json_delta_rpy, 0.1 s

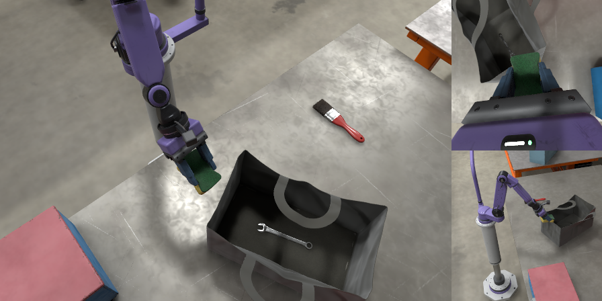R 466 -155 308, 59 4 -81, 8 -100 1, 49. Camera 774 -363 1045, -37 34 -86, 65 76 2

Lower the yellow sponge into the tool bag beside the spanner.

{"arm": {"position": {"x": 3.2, "y": 8.2, "z": -0.2}, "rotation": {"roll": 0.6, "pitch": -1.7, "yaw": 3.6}, "grip": 0.50}}
